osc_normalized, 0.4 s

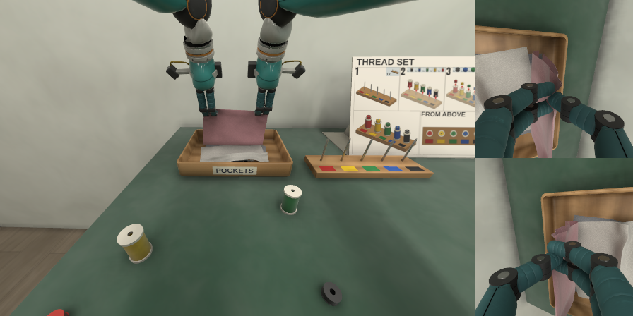R 669 -39 134, 44 3 -90, -89 -5 -44, 0, tips 0 1 141, 12 1 143, -12 4 145. L 662 107 132, 44 1 -90, 90 5 44, 0, tips 0 3 141, 12 -7 145, -12 -6 144. Base. Head 3 32. Camera 198 5 259, 85 5 -53, 5 -100 0

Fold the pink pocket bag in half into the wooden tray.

[-0.092, -0.004, -0.101, 0.000, 0.000, 0.000, 0.99, 0.000, 0.000, 0.000, 0.000, 0.000, 0.000, 0.000, -0.006, 0.002, -0.092, -0.003, -0.102, 0.000, 0.000, 0.000, 1.00, 0.000, 0.000, 0.000, 0.000, 0.000, 0.000, 0.000, 0.000, 0.000, 0.000, 0.000, 0.000, 0.000, 0.000]
